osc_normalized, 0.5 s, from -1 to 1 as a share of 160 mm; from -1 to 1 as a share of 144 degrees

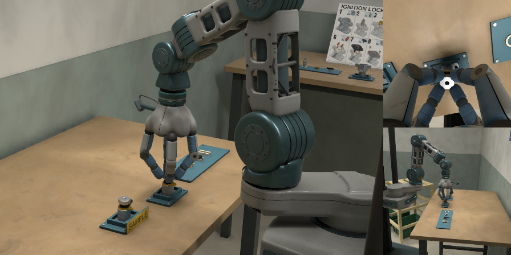R 462 69 62, -1 0 -100, -74 -68 0, 20, tips 0 -20 157, 20 0 158, 0 20 158, -20 0 157. Camera -353 1112 594, 56 -77 -31, -80 -60 6

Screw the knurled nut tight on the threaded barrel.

[0.002, 0.000, 0.000, 0.000, 0.000, -0.049, 0.63, 0.000, -0.035, 0.005, 0.045, 0.000, 0.006, 0.000, 0.040, 0.005, -0.032, 0.000, 0.005]
